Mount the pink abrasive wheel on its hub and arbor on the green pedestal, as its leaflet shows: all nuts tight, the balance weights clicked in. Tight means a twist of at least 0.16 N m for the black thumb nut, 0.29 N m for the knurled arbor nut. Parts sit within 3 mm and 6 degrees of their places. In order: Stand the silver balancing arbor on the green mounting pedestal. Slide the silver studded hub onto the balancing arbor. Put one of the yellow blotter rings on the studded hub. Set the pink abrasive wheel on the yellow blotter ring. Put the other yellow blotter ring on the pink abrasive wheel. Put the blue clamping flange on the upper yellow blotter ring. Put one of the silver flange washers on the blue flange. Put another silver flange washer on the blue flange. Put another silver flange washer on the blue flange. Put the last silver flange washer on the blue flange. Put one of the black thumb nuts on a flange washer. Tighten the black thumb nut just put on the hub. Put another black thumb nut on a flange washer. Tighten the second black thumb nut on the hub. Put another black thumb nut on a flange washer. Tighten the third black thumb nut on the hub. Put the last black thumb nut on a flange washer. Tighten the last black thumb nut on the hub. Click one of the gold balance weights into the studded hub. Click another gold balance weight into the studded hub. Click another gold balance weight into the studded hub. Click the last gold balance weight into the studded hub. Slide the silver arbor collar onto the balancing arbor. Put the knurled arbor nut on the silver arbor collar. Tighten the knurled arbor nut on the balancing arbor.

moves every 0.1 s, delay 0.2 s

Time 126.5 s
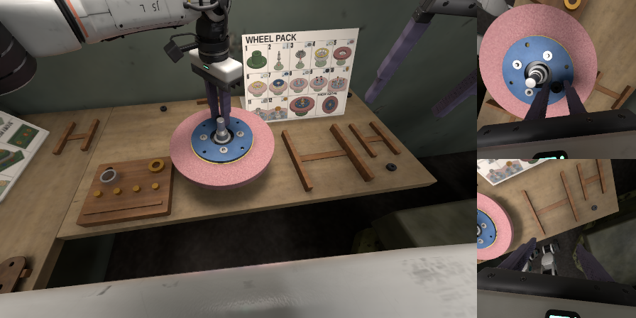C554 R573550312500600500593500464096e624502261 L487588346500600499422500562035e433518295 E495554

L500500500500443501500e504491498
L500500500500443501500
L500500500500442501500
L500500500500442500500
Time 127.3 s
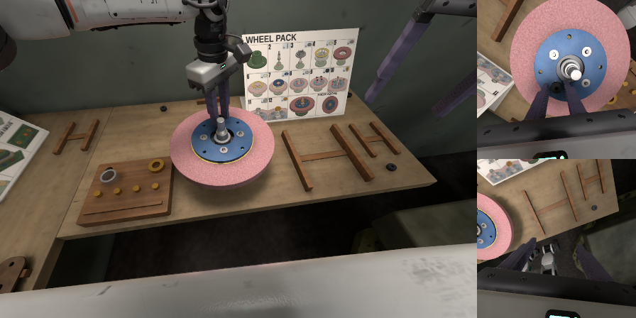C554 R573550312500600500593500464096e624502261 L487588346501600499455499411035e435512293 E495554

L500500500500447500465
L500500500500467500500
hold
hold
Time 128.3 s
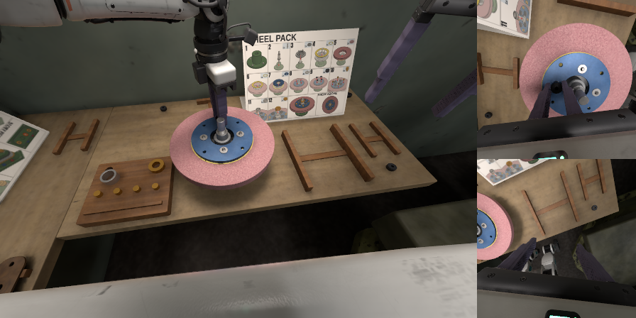C554 R573550312500600500593500464096e624502260 L487588346501600500547499412026e436508292 E495554

L500500500500556500500
L500499500500557500500e499505502
L500499500500557499500
L500499500500557499500
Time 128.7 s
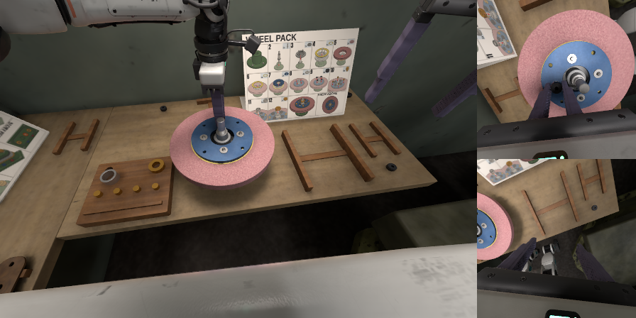C554 R573550312500600500593500464096e624502260 L487588346500600499490499401026e435511293 E495554

L500499500500557500500
L500499500500557499500
L500499500499557499500
L500499500500557500500
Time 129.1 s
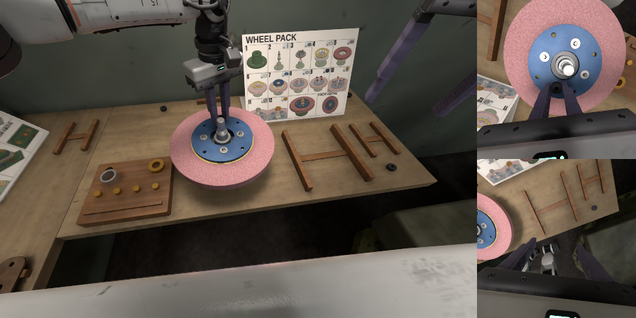C554 R573550312500600500593500464096e625502260 L487588346500600499416499445026e435514294 E495554

L500499500500557499500
L500499500500557499500
L500499500500557499500e498502500
L500499500500557499500
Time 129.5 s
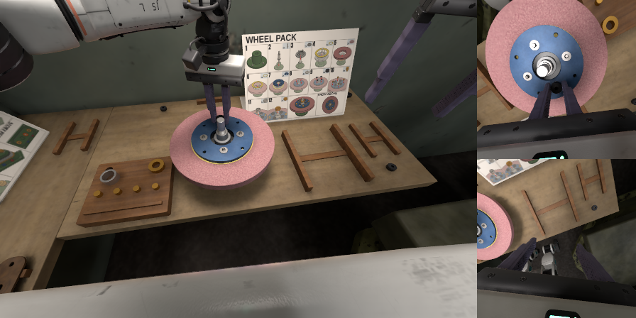C554 R573550312500600500593500464096e624502260 L487588346500600499404500529026e434517295 E495554

L500499500500557499500
L500499500500557499500
L500499500500557499500
L500499500499557499500
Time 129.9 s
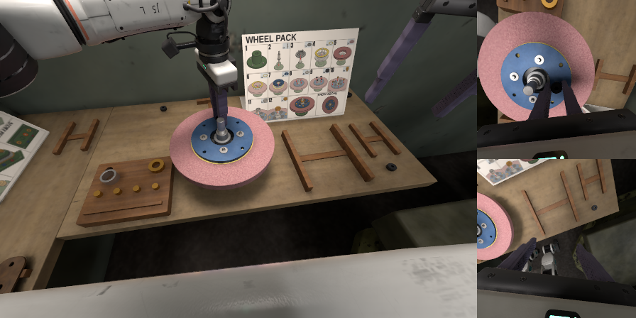C554 R573550312500600500593500464096e624502260 L487588346499600500462500593026e433519295 E495554

L500499500499557500500
L500499500500558500500
L500499500500558499500
L500499500500557500500
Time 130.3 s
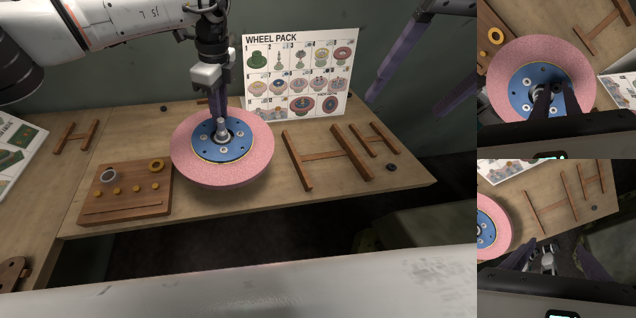C554 R573550312500600500593500464096e624502260 L487588346500600500547500588026e432521295 E495554

L500499500500557500500
L501499500500557500500e501500500
L501499500500557500500
L500499500500553499510
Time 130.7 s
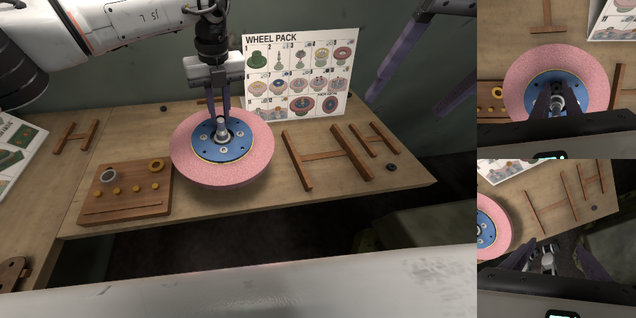C554 R573550312500600500593500464096e624502260 L487588346500600500598500519026e432523296 E495554

L500499500500533499509
L500499500500511500500
hold
hold
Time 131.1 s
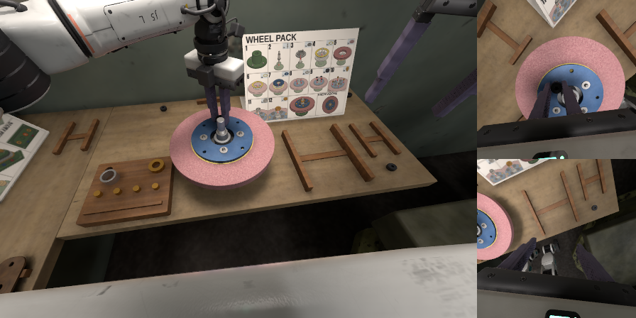C554 R573550312500600500593500464096e624502260 L487588346501600500586499449026e431524296 E495554

hold
L500501500500496500500
L500501500500475500500
L500500500500454500500
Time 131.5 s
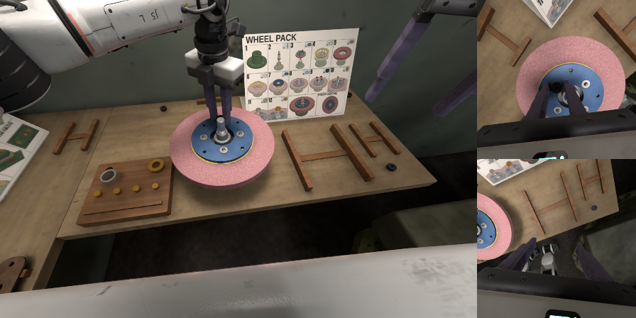C554 R573550312500600500593500464096e624502261 L487588346501600500586500448035e432524296 E495554

L500500500500445500500
L500500500500443500500
L500500500500442500500
L500500500499442500500e504493500
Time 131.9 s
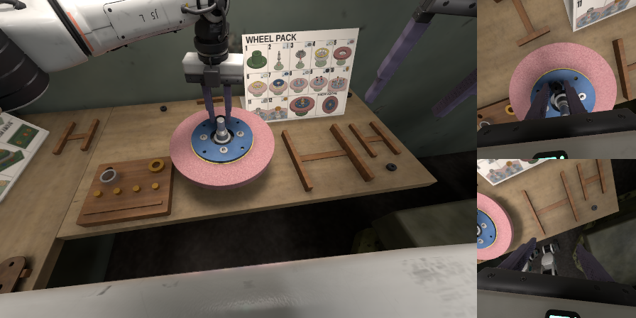C554 R573550312500600500593500464096e624502261 L487588346500600500600500505035e432523296 E495554

L500500500499443500500
L500499500500443501500
L500500499500443501500
L500500500500443500500
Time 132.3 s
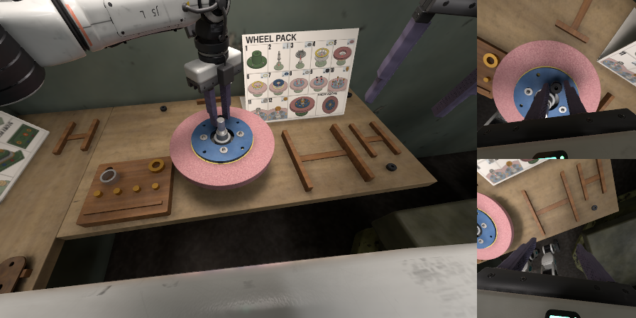C554 R573550312500600500593500464096e624502261 L487588346500600499559501581035e432521295 E495554

L500500500501443500500
L500500500501443500500
L500500500500443500500
L500500500500442500500
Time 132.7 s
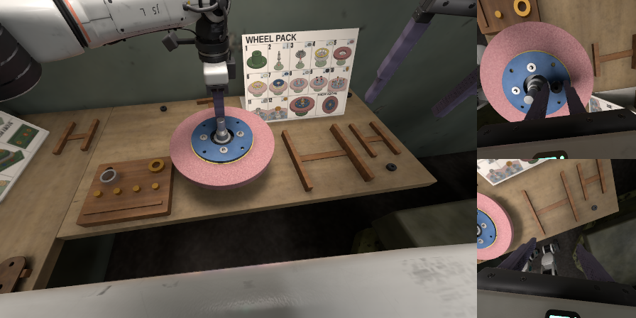C554 R573550312500600500593500464096e624502260 L487588346500600499475500597035e433519295 E495554

L500500500500443501500
L500500500500443501500e503492498
L500500500500443500500
L500500499500443500500
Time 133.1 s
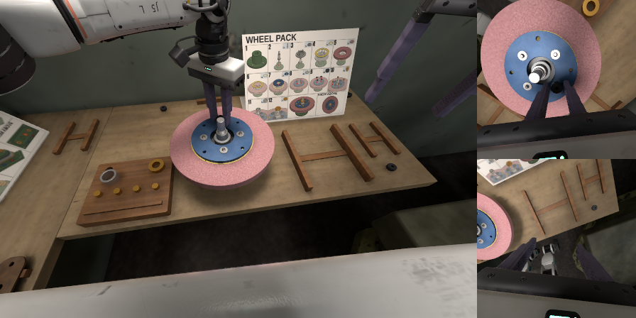C554 R573550312500600500593500464096e624502261 L487588346500600499409500542035e433518295 E495554

L500500500500443500500
L500500500500443501500
L500500500500443501500
L500499500500443500500
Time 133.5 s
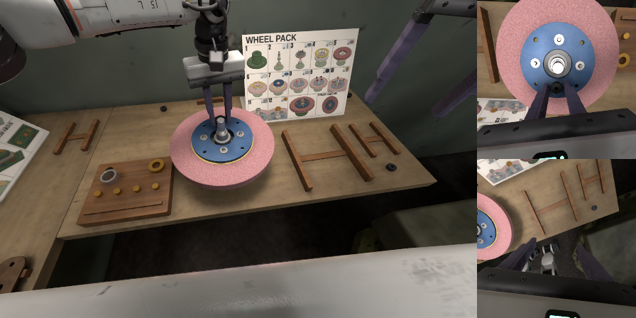C554 R573550312500600500593500464096e625502261 L487588346500600499410500456035e434515294 E495554

L500500500500442500500e504490497
L500500500500442501500
L500499500500443501500
L500500500500447500465
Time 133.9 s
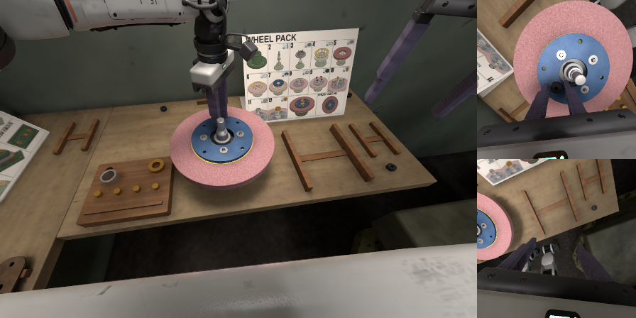C554 R574550312500600500593500464096e625502261 L487588346501600499477499403035e435511293 E495554

L500500500500468500500
L500500500500489500500
hold
hold
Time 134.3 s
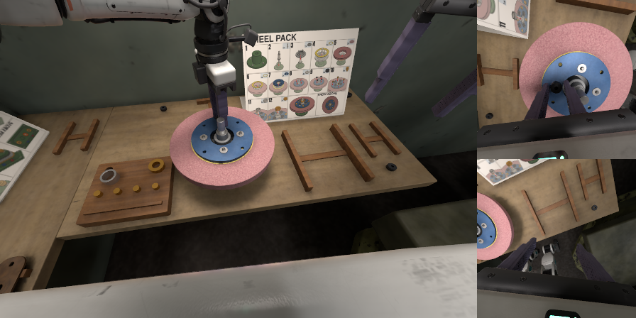C554 R573550312500600500593500464096e624502261 L487588346500600500547499412032e437508292 E495554

hold
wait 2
L500500500500525500500
L500500500500550499500
L500500500500557499500
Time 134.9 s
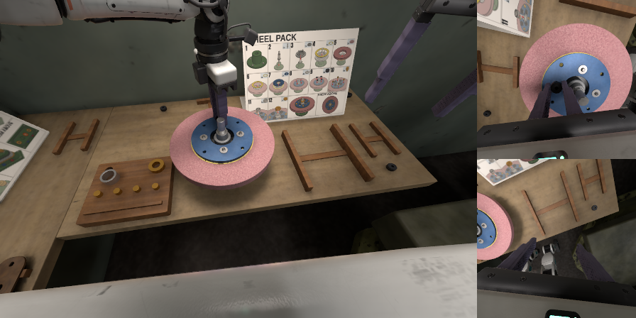C554 R573550312500600500593500464096e624502260 L487588346500600500549499413026e437508292 E495554

L500500500500557500500
L500500500500557499500
L500500500499557499500
L500500500500557500500
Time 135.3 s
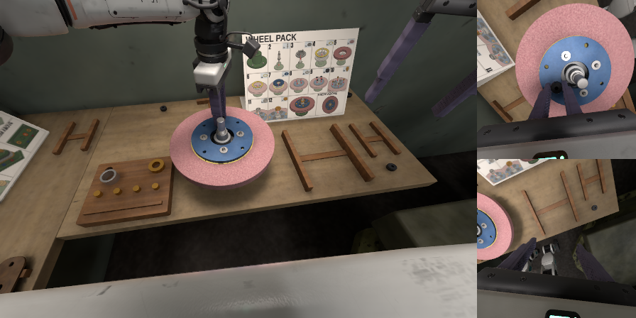C554 R573550312500600500593500464096e624502260 L487588346500600499469499405026e435512293 E495554

L500500500500557499500
L500500500500557500500
L500500500500557500500
L500500500500558499500e499502501
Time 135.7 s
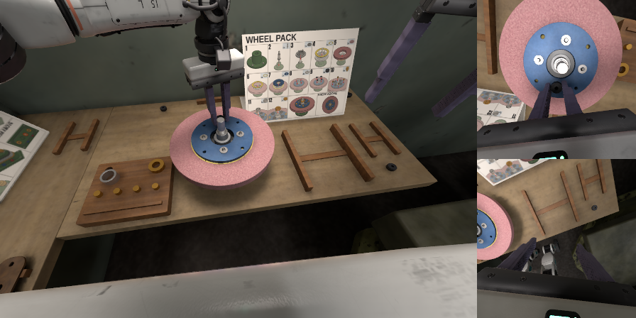C554 R573550312500600500593500464096e624502260 L487588346500600499407500463026e434515294 E495554

L500500500500558499500
L500500500499557499500
L500500500499557499500
L500500500500557499500
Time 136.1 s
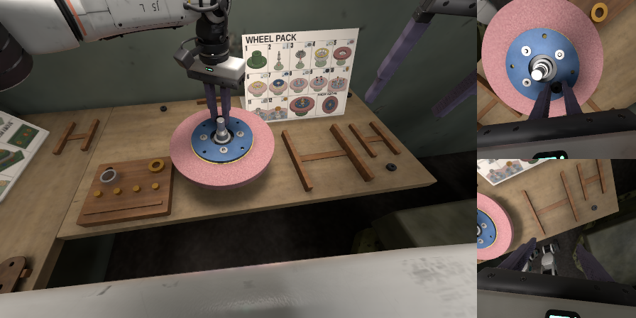C554 R573550312500600500593500464096e624502261 L487588346499600499413500549026e434517295 E495554

L500500500500557499500
L500500500499557499500
L500500500499557499500
L500500500499557499500
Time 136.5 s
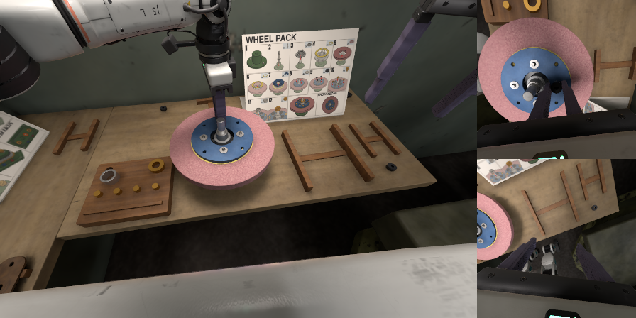C554 R573550312500600500593500464096e624502261 L487588346499600500483500598026e433520295 E495554

L500500500500558500500
L500500500500558500500
L500500500500557500500
L500500500500557499500
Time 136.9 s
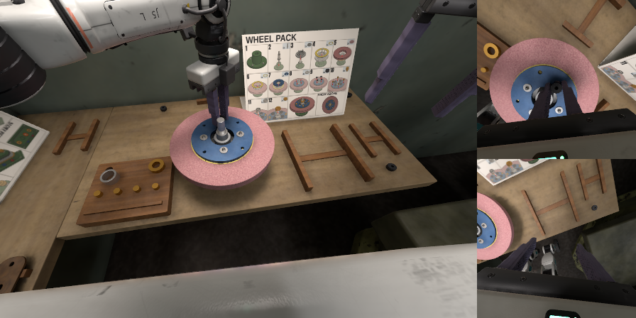C554 R573550312500600500593500464096e624502261 L487589346500600500565500576026e432522295 E495554

L500500500499557499500
L500500500500557500500e500500500
L501500500500554500510
L501500500500533500509
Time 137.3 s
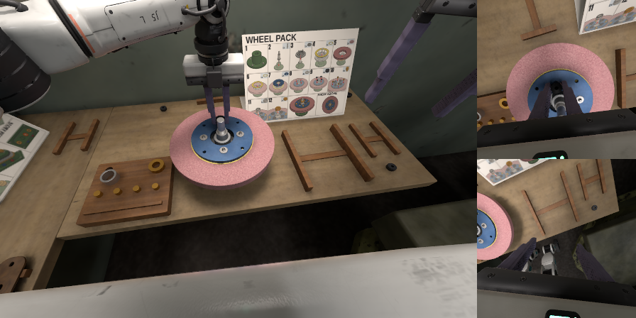C554 R573550312500600500593500464096e624502260 L487589346500600499600500498026e432524296 E495554

L501499500500511499500
hold
hold
hold
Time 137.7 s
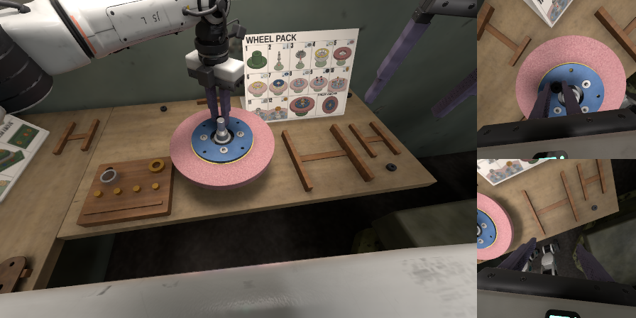C554 R573550312500600500593500464096e625502260 L487589346500600499586499448027e432524296 E495554

L499501500500496500500
L499501500500475501500
L500500500500453501500
L501499500500445500500
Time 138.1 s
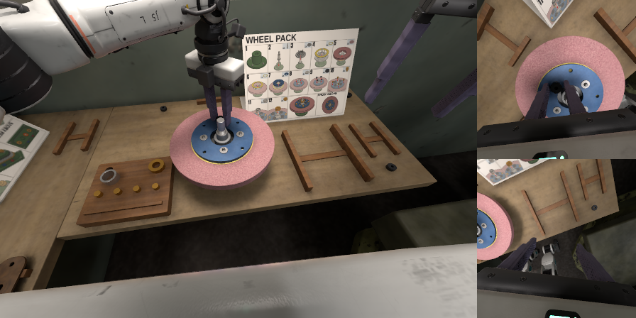C554 R573550312500600500593500464096e624502261 L487589346501600499587499450035e432524296 E495554

L500500500500443500500
L499500500500443500500
L500500500500443500500
L500500500500443501500e502492498
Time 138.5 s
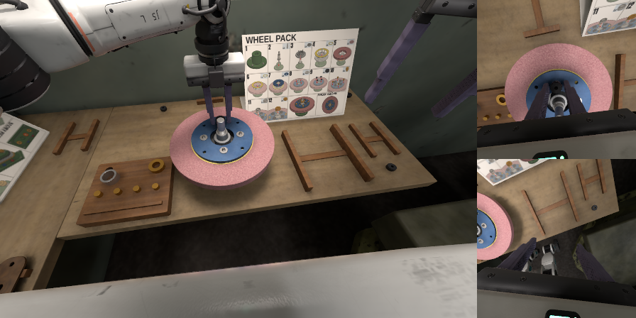C554 R573550312500600500593500464096e624502261 L487589346500600500596500527035e432523296 E495554

L500500500500443501500
L500500500500442500500
L500500500500442500500
L500500500500443500500
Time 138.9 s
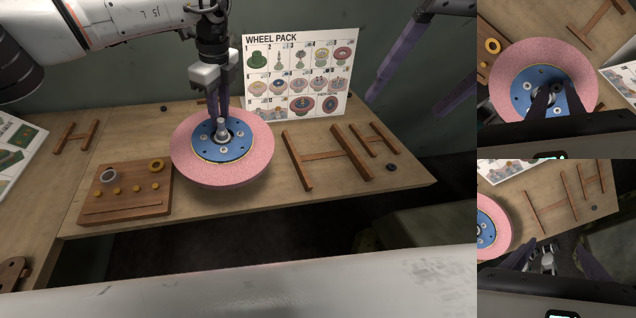C554 R573550312500600500593500464096e624502261 L487588346499600500541501591035e433520295 E495554

L500500500500443500500
L500500500500443501500
L500500500500443501500
L500500500500443500500
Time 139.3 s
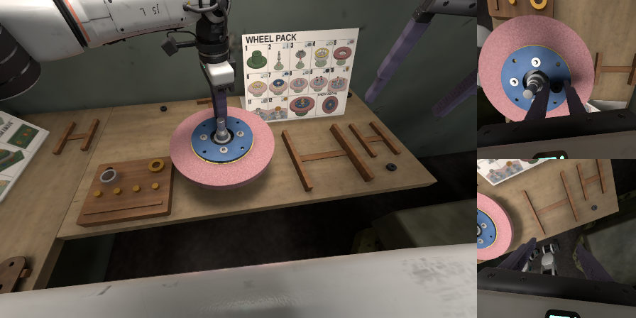C554 R573550312500600500593500464096e624502261 L487588346500600499454501589035e433519295 E495554

L500500500500443500500
L500500500500443501500
L500500500500443501500e503491498
L500500500500443501500
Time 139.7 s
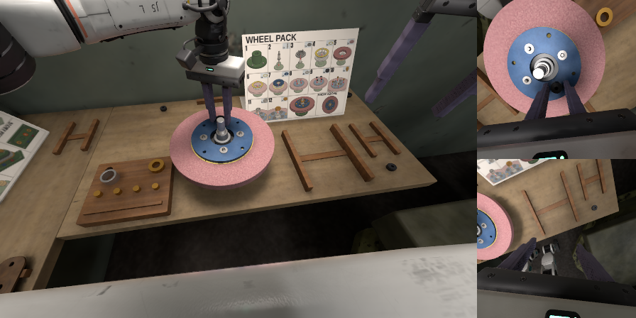C554 R573550312500600500593500464096e624502261 L487589346500600499402501521035e434517295 E495554

L500500500500443501500
L500500499500443501500
L500499500501442500500
L500500500500442500500
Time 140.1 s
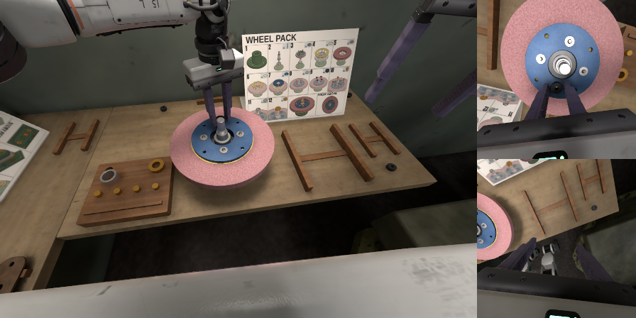C554 R573550312500600500593500464096e624502261 L487589346500600498422499438035e435514294 E495554

L500500500500443500500
L500500500500443501500
L500500500500447501465
L500500500500468500500
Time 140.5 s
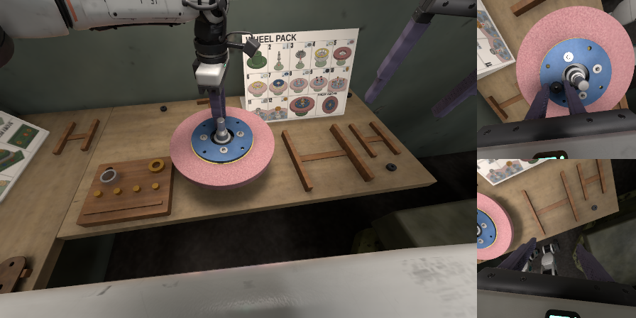C554 R573550312500600500593500464096e625502260 L487589346501600499499499400035e435511293 E495554

L500500500500489500500
hold
hold
hold
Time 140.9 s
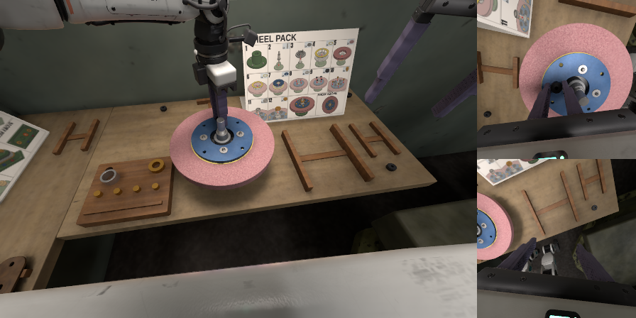C554 R573550312500600500593500464096e624502261 L487589346501600500548500413026e436509292 E495554

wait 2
L500500500500525500504
L500500500500550500500
L500500500499557500500
L500500500499557499500e500505502
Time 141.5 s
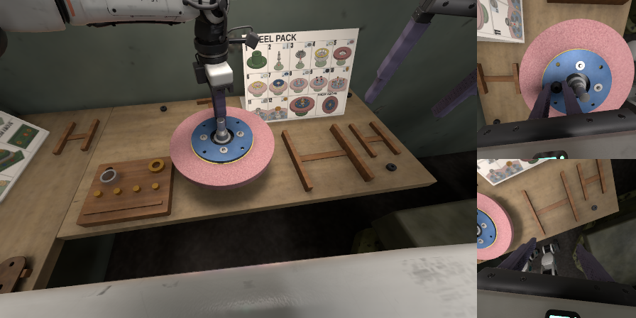C554 R573550312500600500593500464096e624502261 L487589346500600500523500403026e436510293 E495554

L500500500500557499500
L500500500500557499500
L500500500500557499500
L500500500500557499500
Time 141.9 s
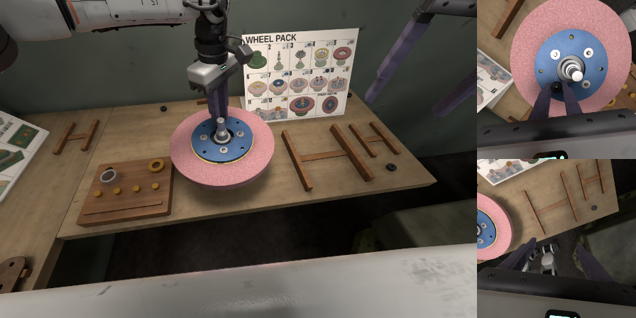C554 R573550312500600500593500464096e624502260 L487589346500600499440499420026e435512293 E495554

L500500500500557499500
L500500500500557499500
L500500500500557499500
L500500500500558499500
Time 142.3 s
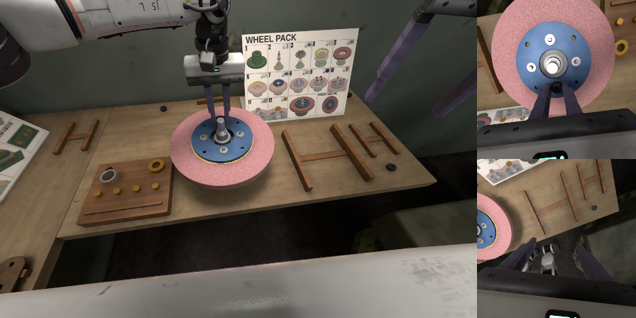C554 R573550312500600500593500464096e624502260 L487589346500600499400500496026e434516294 E495554

L500500500500558499500
L500500500499557499500
L500500500499557499500
L500500500500557499500
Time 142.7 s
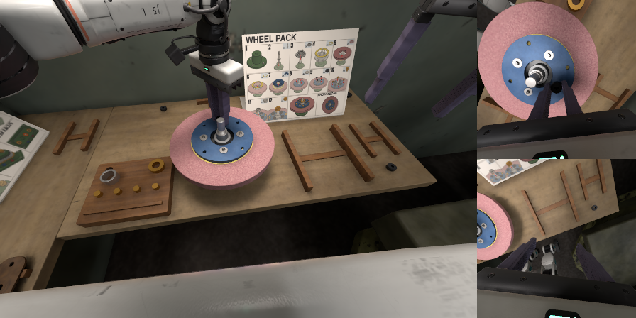C554 R573550312500600500593500464096e624502260 L487589346499600500434500575026e433519295 E495554

L500500500500557499500
L500500500499557499500
L500500500499557500500e500500499
L500500500500557500500
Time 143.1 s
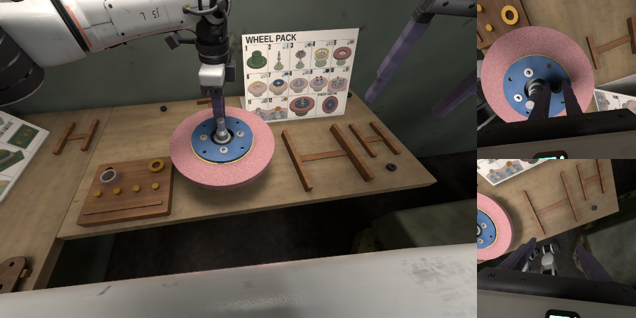C554 R573550312500600500593500464096e624502261 L487589346500600500516500599026e432521295 E495554

L500500500500558500500
L500500500500558500500
L500500500500557500500
L500500500499557499500
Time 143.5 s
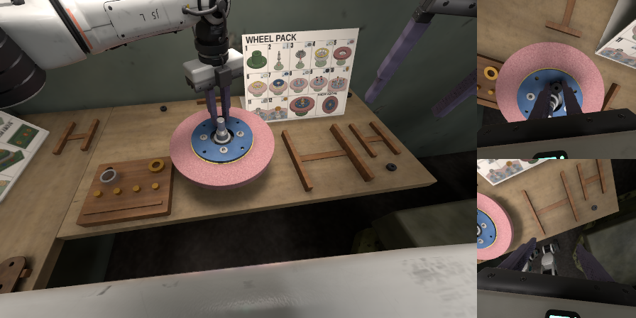C554 R573550312500600500593500464096e624502261 L487589346500600500587500550026e432522295 E495554

L500500500499557499500
L501500500500554500510
L501500500500533500508
L501500500500511499500
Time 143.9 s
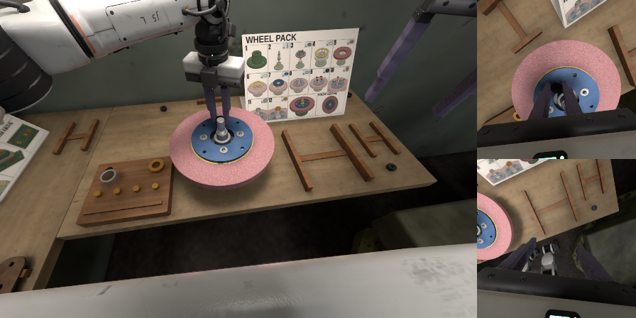C554 R573550312500600500593500464096e624502260 L487589346500600499594500466026e432524296 E495554

hold
hold
hold
L499500500500496500500
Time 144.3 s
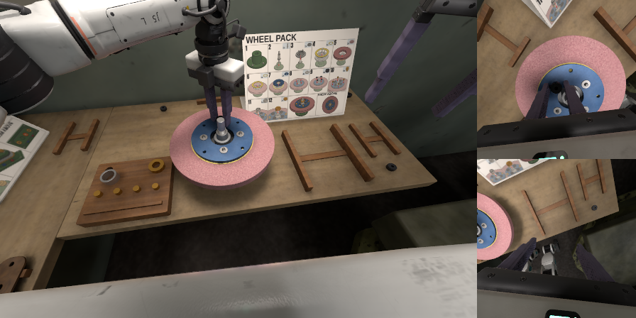C554 R573550312500600500593500464096e624502261 L487589346501600500585499448034e432525296 E495554

L499500500500477500500
L500500500500457501500
L500500500500449501500
L500500500500448500500
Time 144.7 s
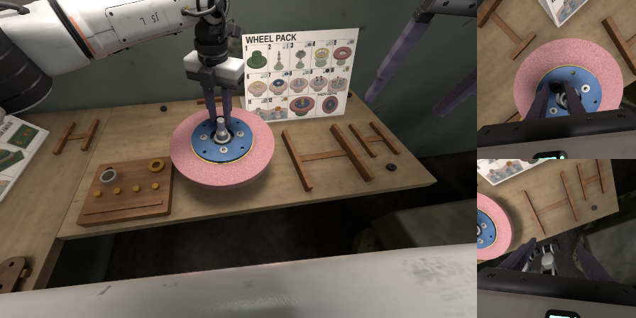C554 R573550312500600500593500464096e624502261 L487589346501600500596499471034e431524296 E495554

L500500500500447500500e500495499
L500500500500447500500
L500500500500448500500
L500500500500448500500
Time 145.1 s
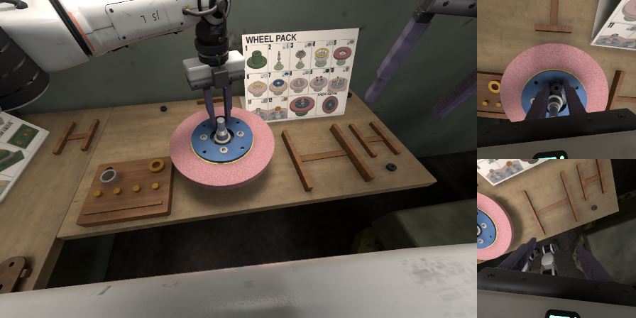C554 R573550312500600500593500464096e625502260 L487589346500600500587500549034e432523296 E495554

L500499500500447500500
L500500500500447501500
L500500500500448501500
L500500500500448500500e501494499
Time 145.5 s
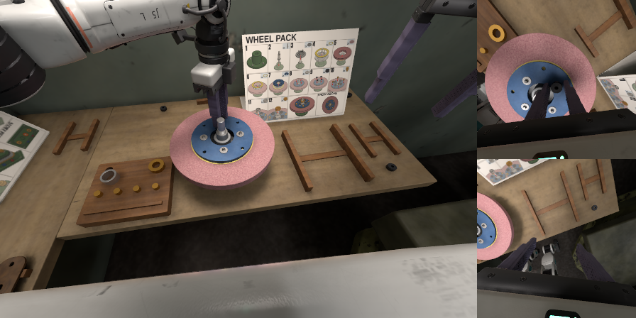C554 R573550312500600500593500464096e625502261 L487589346500600500524500597034e432522295 E495554

L500500500500447500500
L500500500500447500500
L500500500500448500500
L500500500500448500500
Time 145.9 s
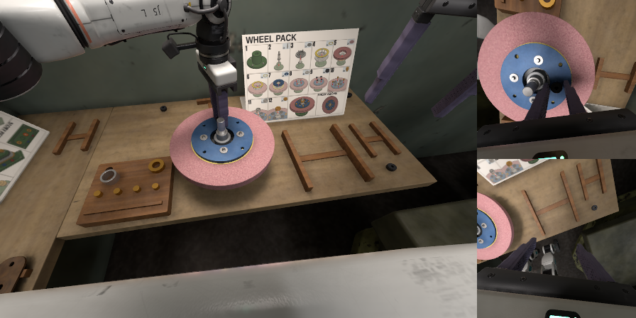C554 R573550312500600500593500464096e625502261 L487589346500600499446501584034e433519295 E495554

L500500500500447501500
L500500500500451501494
L500500500500470500500
L500500499500490500500
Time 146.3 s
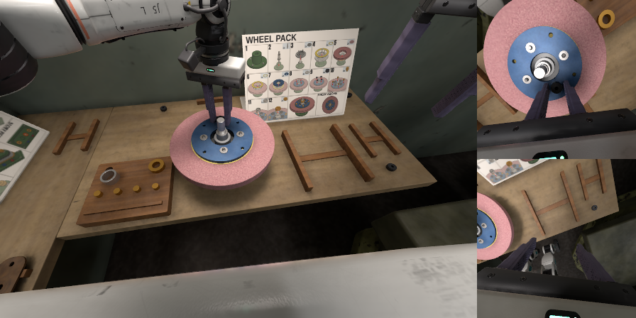C554 R573550312500600500593500464096e625502261 L487589346500600499402500519034e434518295 E495554

hold
L500500500500500500494
hold
L500500500500501500494
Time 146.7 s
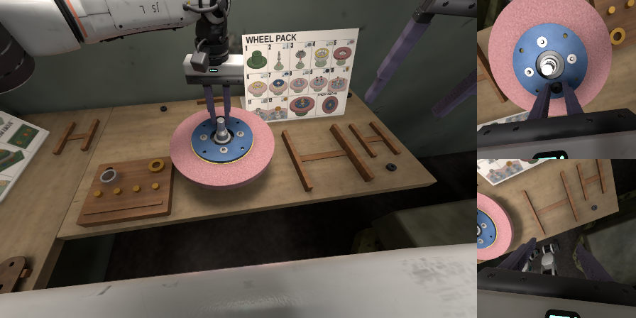C554 R573550312500600500593500464096e624502261 L487589346500600499400500502027e434517295 E495554

hold
L500500500500500500494
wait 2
L500500500500523500500e501499500
L500500500500546500500
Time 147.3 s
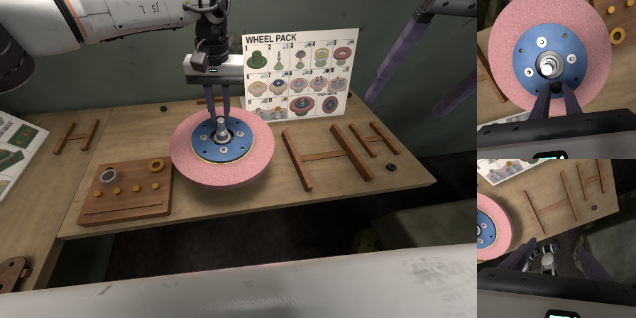C554 R573550312500600500593500464096e624502261 L487589346500600499400500502026e433517295 E495554

L500500500500554499500
L500500500500554499500
L500500500500554499500
L501500500500554499500
